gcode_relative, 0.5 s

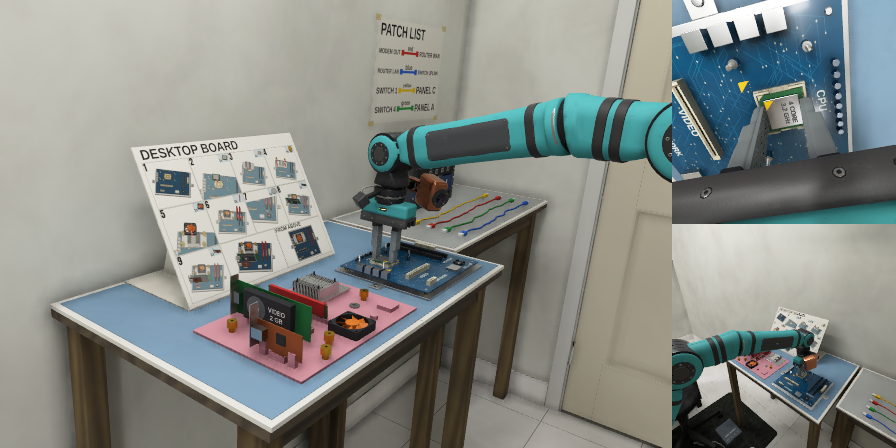R 885 -160 833, 0 0 -100, 100 -2 0, 31. Base. Camera 331 849 1225, 54 -79 -28, -82 -57 6

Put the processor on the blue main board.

G91 G1 X-0.1 Y-0.3 Z-0.7 A0.0 B0.0 C-0.6 S42.1
